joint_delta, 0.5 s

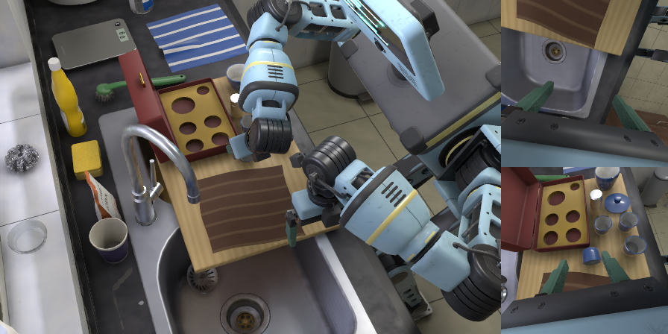R joints 155 -2 -112 82 -72 111 -25, 509 -64 93, 7 -64 -77, -99 -12 2, 62. L joints 152 52 -89 111 113 -104 -28, 456 249 150, -1 0 -100, -100 -1 1, 110. Torso joints 258. Base. Camera 784 821 1141, -20 -60 -77, -95 33 -1

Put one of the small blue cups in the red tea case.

R489460478478517512548500 L499500500500500501500500 B500500500
